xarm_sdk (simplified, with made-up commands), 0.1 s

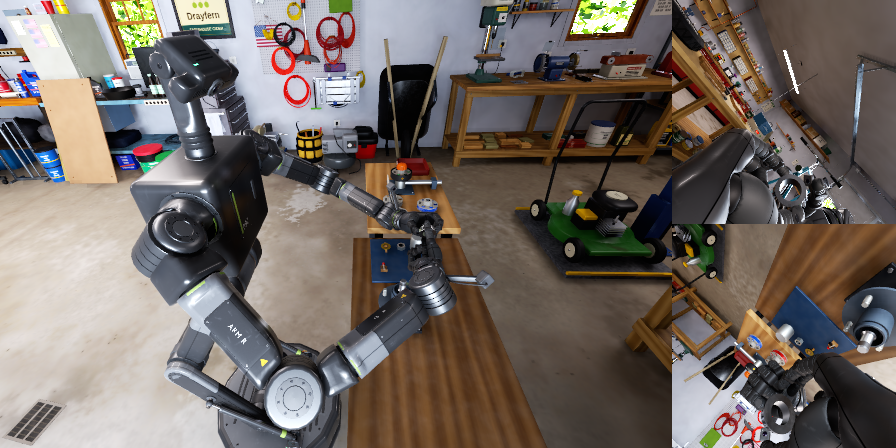R 517 12 303, 0 94 34, 17 33 -93, 58, tips 15 11 124, 23 84 126, 7 83 126, -10 40 66, -21 39 59. L 520 29 305, -10 -96 27, -99 6 -16, 21, tips 15 -21 124, 16 -68 125, 7 -45 63, -10 -43 56, -22 -42 51. Base. Camera 349 -615 776, -8 81 -57, 100 7 -4
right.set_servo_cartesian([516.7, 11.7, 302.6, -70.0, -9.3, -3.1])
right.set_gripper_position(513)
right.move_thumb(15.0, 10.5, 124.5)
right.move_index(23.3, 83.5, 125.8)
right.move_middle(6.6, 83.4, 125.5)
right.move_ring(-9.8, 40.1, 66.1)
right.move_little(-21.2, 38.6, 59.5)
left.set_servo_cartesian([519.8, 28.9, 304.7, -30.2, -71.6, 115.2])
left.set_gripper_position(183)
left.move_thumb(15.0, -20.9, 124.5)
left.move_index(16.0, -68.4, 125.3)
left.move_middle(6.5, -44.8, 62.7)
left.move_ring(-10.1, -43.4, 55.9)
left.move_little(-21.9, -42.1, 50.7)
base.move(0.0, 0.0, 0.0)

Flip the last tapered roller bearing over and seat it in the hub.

right.set_servo_cartesian([516.5, 11.9, 302.5, -70.0, -9.3, -3.1])
right.set_gripper_position(512)
right.move_thumb(15.2, 10.2, 124.5)
right.move_index(23.4, 83.3, 125.8)
right.move_middle(6.5, 83.6, 125.6)
right.move_ring(-10.6, 40.3, 65.8)
right.move_little(-20.9, 38.6, 59.3)
left.set_servo_cartesian([518.9, 28.5, 305.5, -30.1, -71.7, 115.2])
left.set_gripper_position(51)
left.move_thumb(17.7, -45.2, 118.3)
left.move_index(18.2, -46.3, 118.2)
left.move_middle(6.5, -44.8, 62.6)
left.move_ring(-10.4, -43.0, 55.6)
left.move_little(-21.4, -41.7, 50.9)
base.move(0.0, 0.1, 0.0)
